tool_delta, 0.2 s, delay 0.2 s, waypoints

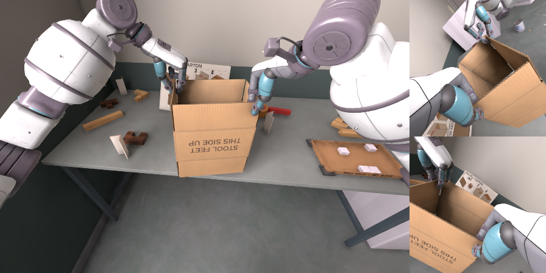R 144 270 414, -13 99 -1, -13 0 99, 0, tips 21 48 153, 25 67 155, 9 55 79. L -105 275 541, -3 99 17, -99 -1 -12, 0, tips 22 -49 153, 25 -68 155, 9 -56 78. Base. Head -7 43. Camera 1414, 0 68 73, 100 0 0

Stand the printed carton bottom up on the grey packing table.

R500498499500500499500t501510497i502489496m500500500 L502500497500500500501t502490497i502510496m500500500 B573512485
